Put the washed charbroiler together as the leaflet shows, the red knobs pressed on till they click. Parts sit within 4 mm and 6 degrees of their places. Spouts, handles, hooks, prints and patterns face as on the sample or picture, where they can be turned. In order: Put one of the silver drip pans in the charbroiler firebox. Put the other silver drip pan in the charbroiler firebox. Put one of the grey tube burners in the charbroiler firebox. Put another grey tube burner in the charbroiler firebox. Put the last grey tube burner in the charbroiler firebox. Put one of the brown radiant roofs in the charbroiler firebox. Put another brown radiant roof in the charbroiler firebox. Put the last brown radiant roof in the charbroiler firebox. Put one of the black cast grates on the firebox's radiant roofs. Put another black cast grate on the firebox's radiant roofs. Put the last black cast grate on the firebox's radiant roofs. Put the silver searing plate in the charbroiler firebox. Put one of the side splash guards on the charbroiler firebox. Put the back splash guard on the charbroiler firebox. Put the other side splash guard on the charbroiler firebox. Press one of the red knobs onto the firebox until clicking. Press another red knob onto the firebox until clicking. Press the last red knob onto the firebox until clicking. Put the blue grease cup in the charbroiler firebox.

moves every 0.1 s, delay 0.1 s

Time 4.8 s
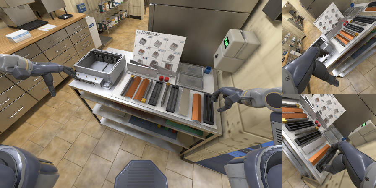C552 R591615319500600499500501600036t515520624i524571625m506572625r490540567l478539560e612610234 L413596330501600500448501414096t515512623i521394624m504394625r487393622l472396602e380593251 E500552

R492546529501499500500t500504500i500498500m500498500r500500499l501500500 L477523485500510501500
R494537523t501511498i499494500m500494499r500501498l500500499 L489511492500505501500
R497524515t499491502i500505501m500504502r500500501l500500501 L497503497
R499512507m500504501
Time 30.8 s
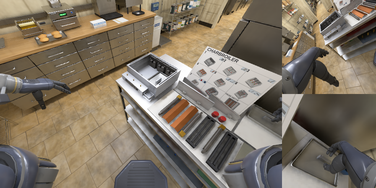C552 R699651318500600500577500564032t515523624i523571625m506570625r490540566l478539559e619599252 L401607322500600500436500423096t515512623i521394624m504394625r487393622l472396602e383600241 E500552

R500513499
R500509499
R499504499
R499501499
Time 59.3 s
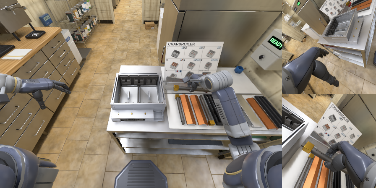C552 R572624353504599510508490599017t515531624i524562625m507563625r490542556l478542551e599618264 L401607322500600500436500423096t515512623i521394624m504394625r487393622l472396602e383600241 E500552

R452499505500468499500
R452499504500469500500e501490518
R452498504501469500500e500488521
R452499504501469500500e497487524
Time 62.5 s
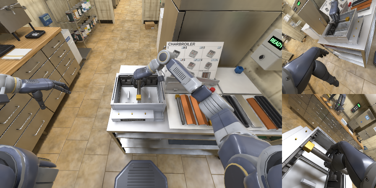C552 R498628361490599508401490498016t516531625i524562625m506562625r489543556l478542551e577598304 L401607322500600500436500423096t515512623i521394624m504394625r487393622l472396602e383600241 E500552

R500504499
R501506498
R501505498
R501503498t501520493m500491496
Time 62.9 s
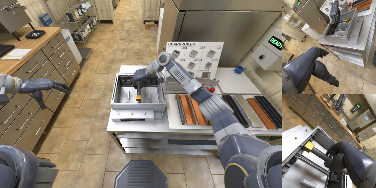C552 R498630361489599509401489497016t516531625i524562625m506562625r489543556l478542551e577600303 L401607322500600500436500423096t515512623i521394624m504394625r487393622l472396602e383600241 E500552

R501502497
R501502495
R501507496
R502514498
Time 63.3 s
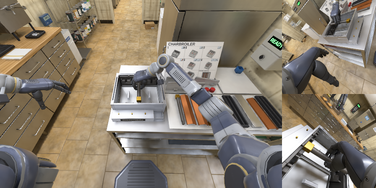C552 R498632361489599509401489497016t515531625i524562625m507562625r489543556l478542551e577601302 L401607322500600500436500423096t515512623i521394624m504394625r487393622l472396602e383600241 E500552

R502517499
R501516499
R502514498501501500500
R502512499
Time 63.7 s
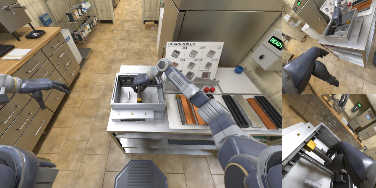C552 R498639361489599508401489498016t515531624i524562625m507562625r489543556l478542551e576604300 L401607322500600500436500423096t515512623i521394624m504394625r487393622l472396602e383600241 E500552

R501507499
R500503499500499500500
R500500499
R500499499500499500500
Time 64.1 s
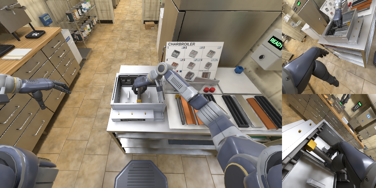C552 R498644361489599509401489498016t515531624i524562625m507562625r489543556l478542551e575606299 L401607322500600500436500423096t515512623i521394624m504394625r487393622l472396602e383600241 E500552

R500500499500498500500
R500501498
R501503498499500500500
R501506499498501500500
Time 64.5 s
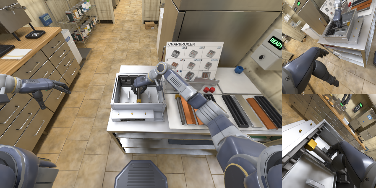C552 R497644361489599508401489496016t515531624i524562625m507562625r489543556l478542551e575606300 L401607322500600500436500423096t515512623i521394624m504394625r487393622l472396602e383600241 E500552

R501505500497501501500
R502504500497501501500
R502503500497500500500
R501502500497500500500
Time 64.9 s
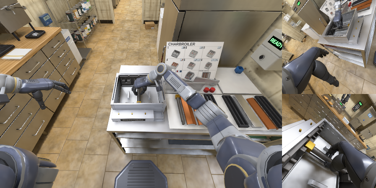C552 R498647361488599504401488498016t515531624i524562625m507562625r489543556l478542551e574606300 L401607322500600500436500423096t515512623i521394624m504394625r487393622l472396602e383600241 E500552

R501500499
hold
hold
R501500499
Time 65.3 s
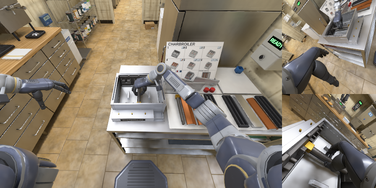C552 R498647361488599502401488498016t515531624i524562625m507562625r489543556l478542551e573606301 L401607322500600500436500423096t515512623i521394624m504394625r487393622l472396602e383600241 E500552

R501501499t501515496i499492498m499494498
Rt500505499i500497499m500498499
Rt500499500i500501500m500501500
Rt500498500i500502500m500502500
Rt500497500i500504500m500503500
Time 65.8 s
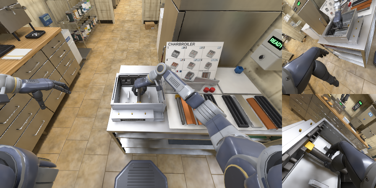C552 R498648361488599502401488498019t515529625i524563625m506563625r489543556l478542551e573606301 L401607322500600500436500423096t515512623i521394624m504394625r487393622l472396602e383600241 E500552

Rt500497500m500503500
Ri500503500r500500501l500500501
Rr500498503l501498503
Rt500500499r500499503l501497504
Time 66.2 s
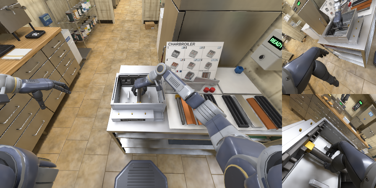C552 R498648361488599502401488498026t515526625i524567625m506566625r489543556l478542551e573606301 L401607322500600500436500423096t515512623i521394624m504394625r487393622l472396602e383600241 E500552

Rm500501501r500498506l500499504
Rt500501500l500500503
Rr500500504l500500503
Rr500500502
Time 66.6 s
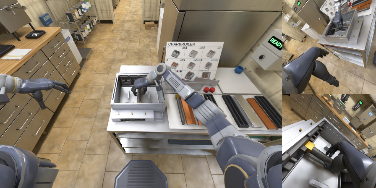C552 R498648361488599502401488498026t515526624i524567626m506567625r490540563l478540556e573606301 L401607322500600500436500423096t515512623i521394624m504394625r487393622l472396602e383600241 E500552

Rr500500502
R501499499l501500501 Lr500502500
Rr500500501 Li501500500m501500500r500520501l501508504
Li502500500r501552487l503537506
Rl501499501 Li502500500m502500500r502561457l507561486
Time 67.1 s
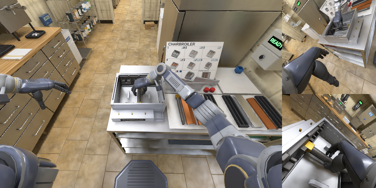C552 R498648361488599502401488498026t515527625i524567626m506567626r490540565l478540559e573606301 L401607322500600500436500423096t515512623i522395624m505394625r488408623l473402605e383600241 E500552

Lr502540448l506552460
Lr502512463l504525456
Lr501501488l500503475
Lr500500498l500500492
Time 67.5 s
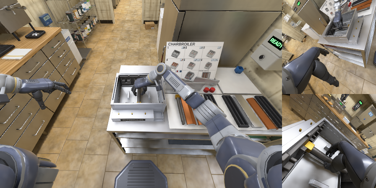C552 R498648361488599502401488498026t515527625i524567626m506567626r490540566l479539560e573606301 L401607322500600500436500423096t515512623i523394624m506394625r490460570l479462567e383600241 E500552

R501499499 Lr500500498l501500498
R501496499 Ll501500498
R501491499e503494503 Lr500500498
R502478498 Lr500500498l500500498
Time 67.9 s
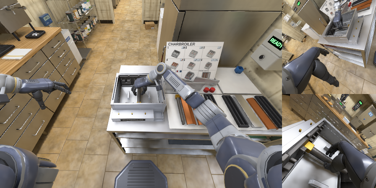C552 R498647361488599502401488498026t515527625i524567626m506567626r490540566l479539560e573605301 L401607322500600500436500423096t515512623i523394624m506394625r490460568l479462562e383600241 E500552

R505465497500501500500
R514452493500504499500 Ll500500499
R526443489500506499500e526485499 Ll500499499
R540441484500509499500e535486492
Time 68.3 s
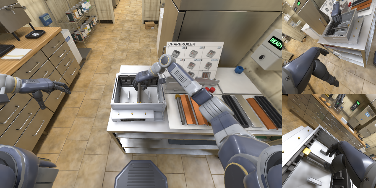C552 R502630359489599502401489502026t515527625i524568626m506567626r490540566l479539560e577601302 L401607322500600500436500423096t515512623i523394624m506394625r490460566l479462560e384600241 E500552

R551446479499512499500e539489485
R556459477499514498500e539494478
R558474476499514498500e537500472
R558487477498514499500e533506467
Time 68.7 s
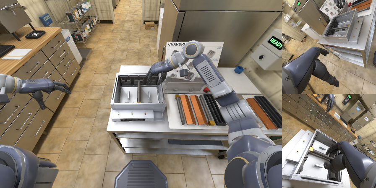C552 R523609351492600504403491521026t515527625i524568626m506567626r490540566l479539560e594597296 L401607322500600500436500423096t515512623i523394624m506394625r490460566l479461560e383600241 E500552

R558495477498514499500e529509463
R558499477498514498500e525510461
R559500477498514498500e521510460
R559500477498514498500e517509459
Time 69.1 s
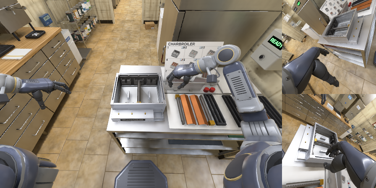C552 R549607341495600504409494541026t515527625i524568626m506567626r490540566l479539560e607600279 L401607322500600500436500423096t515512623i523394624m506394625r490460566l479461560e383600241 E500552

R558500477498514498500e514507460
R557500477499514499500e511506462
R557500477499514499500e509505464
R557500477498514498500e507502467
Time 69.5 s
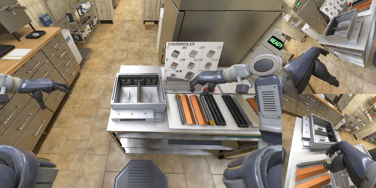C552 R574607331497600503420496560026t515527625i524568626m506567626r490540566l479539560e613604261 L401607322500600500436500423096t515512623i523394624m506394625r490460566l479461560e383600241 E500552

R555500478498514498500e505500470
R548500481498512499500
R538499484499509499500
R523499490499505499500
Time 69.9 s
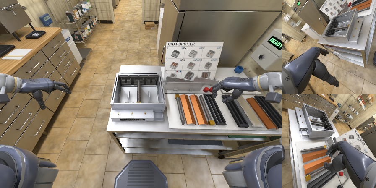C552 R597607323499600501433499575026t515527625i524568626m506567626r490540566l479539560e615605248 L401607322500600500436500423096t515512623i523394624m506394625r490460566l479461560e383600242 E500552

R511500495499502499500
R504500498
R501499499500501500500
hold
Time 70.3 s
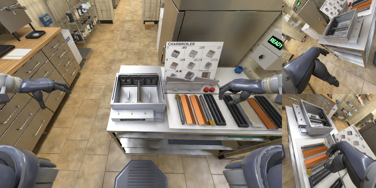C552 R602607321500600500436500577026t515527625i524568626m506567626r490540566l479539560e616605245 L401607322500600500436500423096t515512623i523394624m506394625r490460566l479461560e383600242 E500552

hold
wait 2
R499500499
hold
R499500499
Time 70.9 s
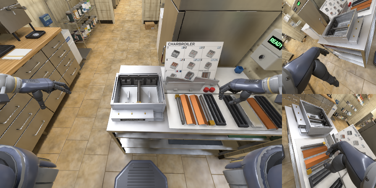C552 R601607321500600500437500577026t515527625i524568626m506567626r490540566l479539560e616605245 L401607322500600500436500423096t515512623i523394624m506394625r490460566l479461560e383600242 E500552

hold
hold
hold
B500498500
B500491500
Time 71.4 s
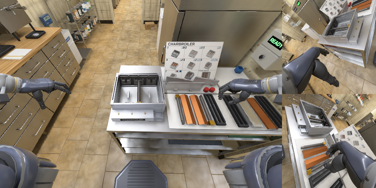C552 R601607321500600500436500577026t515527625i524568626m506567626r490540566l479539560e616605245 L401607322500600500436500423096t515512623i523394624m506394625r490460566l479461560e383600242 E500552

B500481499
B500471499
B501462498
B501453498
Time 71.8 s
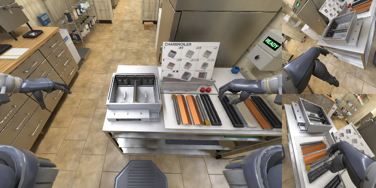C552 R602607321500600500436500577026t515527625i524568626m506567626r490540566l479539560e615605245 L402608322500600500436501423096t515512623i523394624m506394625r490460566l479461560e383600242 E500552

B501447497
B500442497
B501439497
B501437498
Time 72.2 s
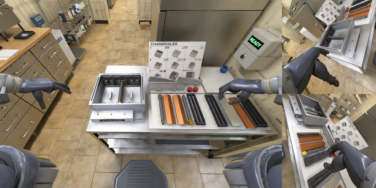C552 R601607321500600500437500577026t515527625i524568626m506567626r490540566l479539560e612605245 L401607322500600500436500424096t515512623i523394624m506394625r490460566l479461560e380600241 E500552

B501436498
B500437497
B501440497
B501444497
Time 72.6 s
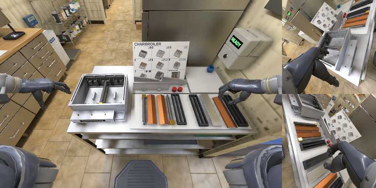C552 R601607321500600500436500577026t515527625i524568626m506567626r490540566l479539560e612605245 L401607322500600500436500423096t515512623i523394624m506394625r490460566l479461560e379600241 E500552

B501449498
B500456498
B500465499
B500474499
